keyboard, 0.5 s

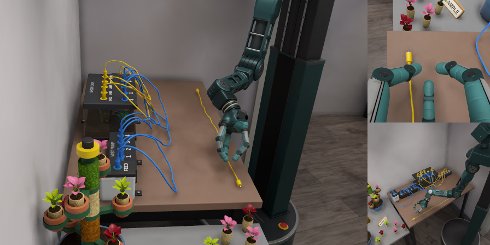R 201 675 1110, -12 71 -69, -92 18 35, 28, tips 0 -22 152, 19 11 153, -19 11 153. Base. Camera 1529, 4 45 89, 100 -8 0

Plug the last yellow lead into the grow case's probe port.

> d17 f12 w2 k4 q16 j12
